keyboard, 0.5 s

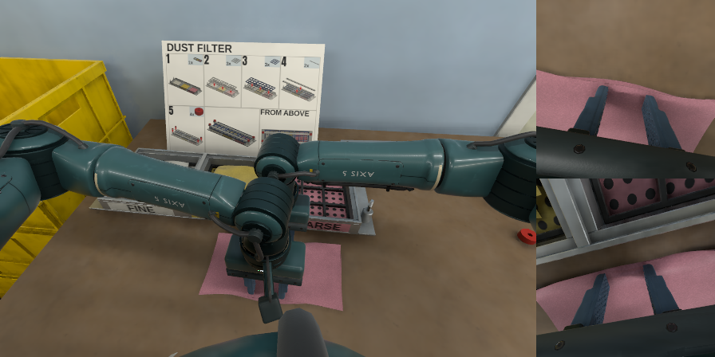R 14 448 296, -1 100 0, 99 0 -14, 42. L -2 447 201, 1 100 0, -99 1 16, 42. Base. Head 6 43. Camera 465, 0 68 73, 100 0 0

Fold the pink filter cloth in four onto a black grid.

R> f5 s1 L> f5
